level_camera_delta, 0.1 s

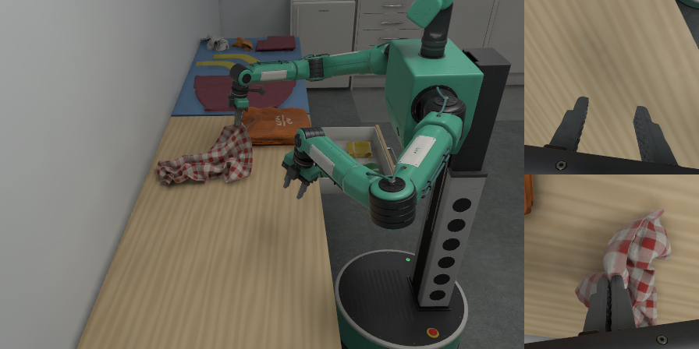R -128 898 1700, -13 99 0, 31 4 -95, 2. L 75 874 1186, -22 96 15, 69 26 -67, 48. Base. Camera 1896, -2 57 82, 100 3 0

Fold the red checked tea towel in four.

R501478493500496502498 L497494493504493503500 B500500500
